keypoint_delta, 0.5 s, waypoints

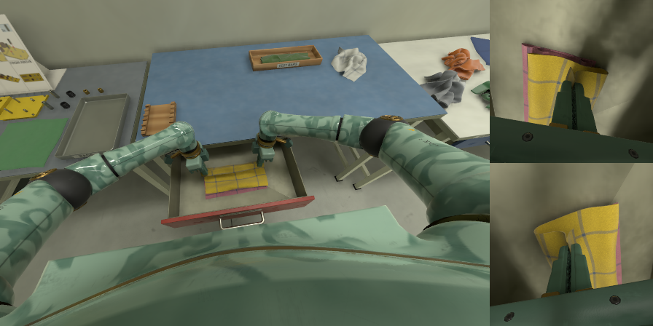R 62 609 327, -11 98 -18, 16 -16 -97, 2. L -165 609 288, 16 98 -15, -14 17 97, 2. Base. Camera 1399, 0 88 47, 100 0 0

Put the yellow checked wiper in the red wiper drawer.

R503520487505492456503488467 L502520487507492457505488467 B500500500
